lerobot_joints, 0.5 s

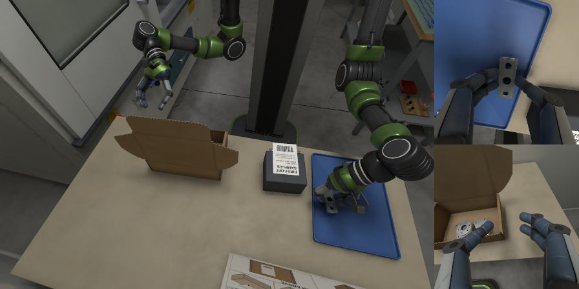R joints 52 -8 124 69 -108 45, 454 -395 956, 82 0 -57, 0 -100 0, 44, tips 0 -31 145, 12 30 147, -12 30 147. L joints 6 21 84 39 -99 102, 608 208 842, 2 2 -100, 17 -99 -2, 24, tips 0 22 145, 12 -20 147, -12 -20 146. Torso joints 604. Base. Camera 916 -29 1472, -55 -18 -82, -25 97 -4
{"right_j1.pos": 52.3, "right_j2.pos": -8.2, "right_j3.pos": 124.1, "right_j4.pos": 69.0, "right_j5.pos": -107.5, "right_j6.pos": 45.0, "right_grip.pos": 35, "right_thumb_x.pos": 0.0, "right_thumb_y.pos": -31.0, "right_thumb_z.pos": 145.4, "right_index_x.pos": 11.5, "right_index_y.pos": 29.7, "right_index_z.pos": 146.8, "right_middle_x.pos": -11.5, "right_middle_y.pos": 30.0, "right_middle_z.pos": 146.5, "left_j1.pos": 6.0, "left_j2.pos": 21.4, "left_j3.pos": 84.2, "left_j4.pos": 39.5, "left_j5.pos": -98.7, "left_j6.pos": 101.7, "left_grip.pos": 19, "left_thumb_x.pos": 0.0, "left_thumb_y.pos": 21.5, "left_thumb_z.pos": 145.0, "left_index_x.pos": 11.5, "left_index_y.pos": -20.3, "left_index_z.pos": 146.5, "left_middle_x.pos": -11.5, "left_middle_y.pos": -19.8, "left_middle_z.pos": 146.3, "t1.pos": 604.1, "forward.pos": 0.0, "left.pos": 0.0, "turn_left.pos": 0.0}

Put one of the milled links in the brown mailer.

{"right_j1.pos": 52.3, "right_j2.pos": -8.2, "right_j3.pos": 124.1, "right_j4.pos": 69.0, "right_j5.pos": -107.5, "right_j6.pos": 45.0, "right_grip.pos": 35, "right_thumb_x.pos": 0.0, "right_thumb_y.pos": -31.0, "right_thumb_z.pos": 144.9, "right_index_x.pos": 11.5, "right_index_y.pos": 30.1, "right_index_z.pos": 146.9, "right_middle_x.pos": -11.5, "right_middle_y.pos": 30.0, "right_middle_z.pos": 147.1, "left_j1.pos": 5.7, "left_j2.pos": 20.5, "left_j3.pos": 89.8, "left_j4.pos": 39.8, "left_j5.pos": -99.9, "left_j6.pos": 103.0, "left_grip.pos": 8, "left_thumb_x.pos": 0.0, "left_thumb_y.pos": 17.3, "left_thumb_z.pos": 143.8, "left_index_x.pos": 11.5, "left_index_y.pos": -17.1, "left_index_z.pos": 145.8, "left_middle_x.pos": -11.5, "left_middle_y.pos": -16.4, "left_middle_z.pos": 145.1, "t1.pos": 604.2, "forward.pos": -0.1, "left.pos": -0.2, "turn_left.pos": 0.0}
